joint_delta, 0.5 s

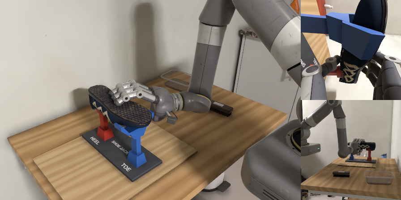R joints 1 46 2 129 -36 -112 40, 521 271 163, 28 95 8, -4 -7 100, 58, tips 0 -41 175, 30 41 178, 0 41 178, -30 40 178. Torso joints 682. Base. Camera -94 613 588, 70 -52 -49, -60 -80 -1

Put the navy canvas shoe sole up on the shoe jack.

R500501500500500499499530t500484500i500514500m500514500r500513500 B500500500
